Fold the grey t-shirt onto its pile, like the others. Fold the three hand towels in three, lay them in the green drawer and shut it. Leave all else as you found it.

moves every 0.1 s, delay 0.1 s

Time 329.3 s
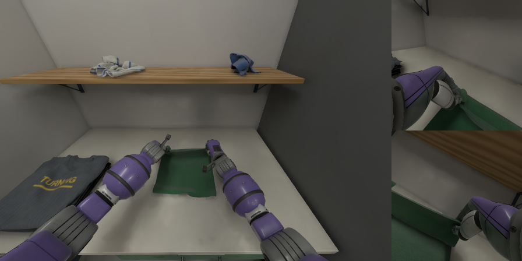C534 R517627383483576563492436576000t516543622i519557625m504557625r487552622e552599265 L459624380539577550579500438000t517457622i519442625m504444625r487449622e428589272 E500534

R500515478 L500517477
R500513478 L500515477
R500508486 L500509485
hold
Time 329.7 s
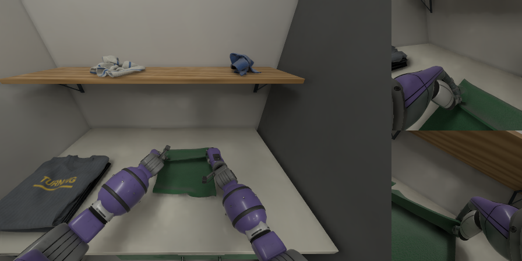C534 R517633375485576563492436576000t516543622i519557625m504557625r487552622e551605256 L459631371539577550579500439000t517457622i519442625m504444625r487449622e425594265 E500534

L500501500
hold
hold
hold
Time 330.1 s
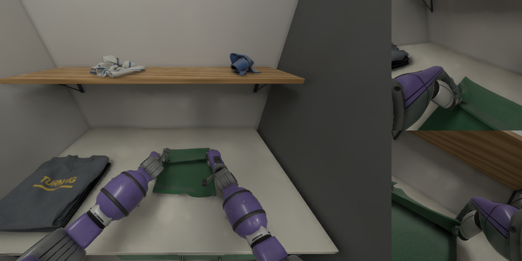C534 R517634373485576563492436576000t516543622i519557625m504557625r487552622e551605255 L459632370539577550579500438000t517457622i519442625m504444625r487449622e425594263 E500534

hold
R500501499
hold
hold
hold
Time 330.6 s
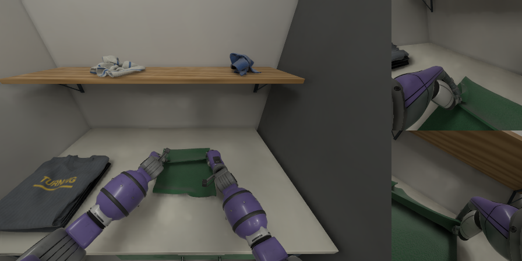C534 R517634373485576563492436576000t516543622i519557625m504557625r487552622e551605254 L459632370539577550579500438000t517457622i519442625m504444625r487449622e425594263 E500534

Rt503521490i501484494m500493497 Lt502479490i501517493m500508496
R500501499t501510496i502491497m500497498r500504500 Lt500491497i501510497m500503498r500496500
R500501498t500496501i502499500m500501500r500507500 Lt499504501i501502499m500499499r500493500
R500501497t499491502i501502500m500503500r500508500 L499500499t497509502i500499500m500497500r500492500
Rt498488502i500505500m500506501r500507500 Lt497513502i500496499m500494500r500492500
R500501498m500504501r500503500 Lt497510502i500497500m500496501r500496500
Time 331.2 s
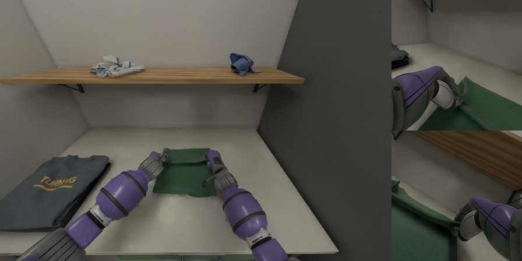C534 R517634372485576563492436576006t516538624i521558625m504558625r487559622e551606254 L459632370539577550579500438005t516462624i521442625m504442625r487442622e424594263 E500534

R500500498t499493500i500506500m500505500r500505500 L499500499t499508500i500494500m500494500r500494500
R500500497t500498500i500502500m500502500r500503500 Lt500502500i500497500m500498500r500497500
Rt500496500i500505500m500505500r500506500 L499500499t501503500i500495500m500495500r500494500
R500500498t500498500i500502500m500503500r500503500 L499500499t501501500i500498500m500498500r500497500
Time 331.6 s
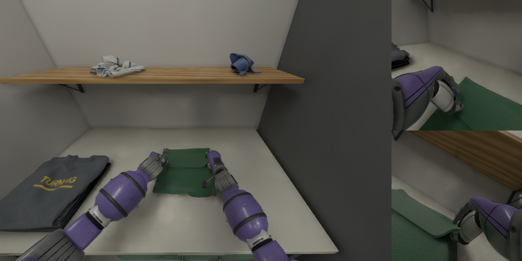C534 R517635371485576563492436576019t515530624i521564625m504563625r487564622e551606253 L459632369539577550579500438019t515471624i521436625m504436625r487436622e424595263 E500534

R500499498t500494500i500506500m500506500r500506500 L498500499t500505500i500495500m500495500r500495500
R501499498t500498500i500502500m500502500r500502500 L498499499t500502500i500498500m500498500r500498500
R501498498t500494500i500506500m500506500r500506500 L498498498t500506500i500494500m500494500r500495500
R501498498t500498500i500502500m500502500r500502500 L497498498t500502500i500498500m500498500r500498500e494498499
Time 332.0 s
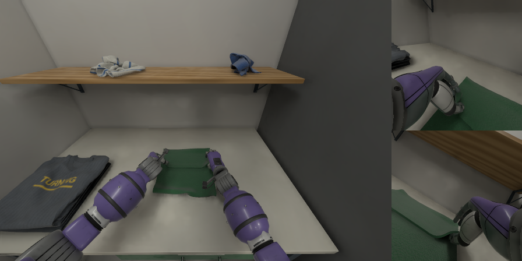C534 R517634371485576563492436576028t515525624i521568625m504568625r487569622e551606252 L458632369539577550579500438027t515474624i521432625m504432625r487431622e423595263 E500534

R500498498t500493500i500506500m500507500r500506500 L497499498t500506500i500494500m500494500r500494500e494497499
R501497497t501498500i500502500m500502500r500502500 L496498497t500502500i500498500m500498500r500498500
R502495496t501495500i500504500m500504500r500504500 L494496495t500504500i500496500m500496500r500496500
R502494493t500498500 L491494494
